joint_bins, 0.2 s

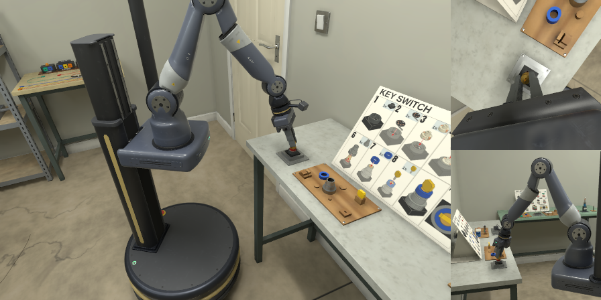R joints -8 36 105 -18 21 33, 513 41 867, 35 -6 -94, -15 -99 1, 17. Torso joints 487. Base. Camera 492 -856 1417, -21 81 -55, 97 22 -6

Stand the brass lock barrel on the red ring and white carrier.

128 129 128 127 127 129 21 128 128 128 128
